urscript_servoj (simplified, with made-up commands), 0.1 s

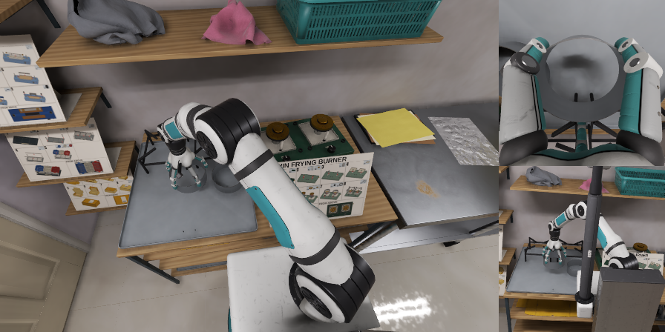R joints -36 52 79 0 49 0, 577 375 129, 0 0 -100, 81 59 0, 151, tips 0 -84 147, 80 -26 147, 49 67 147, -49 67 148, -79 -26 147. Torso joints 839. Base. Camera 16 180 896, 59 -8 -81, -14 -99 0
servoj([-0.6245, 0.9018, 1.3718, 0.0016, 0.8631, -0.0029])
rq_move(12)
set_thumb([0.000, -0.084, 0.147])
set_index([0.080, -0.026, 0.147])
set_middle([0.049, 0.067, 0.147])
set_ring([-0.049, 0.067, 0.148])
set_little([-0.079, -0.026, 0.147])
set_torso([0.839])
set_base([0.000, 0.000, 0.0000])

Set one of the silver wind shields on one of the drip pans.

servoj([-0.5766, 0.7995, 1.4630, 0.0018, 0.8768, -0.0504])
rq_move(36)
set_thumb([0.000, -0.073, 0.150])
set_index([0.063, -0.020, 0.151])
set_middle([0.039, 0.054, 0.151])
set_ring([-0.039, 0.054, 0.151])
set_little([-0.062, -0.020, 0.151])
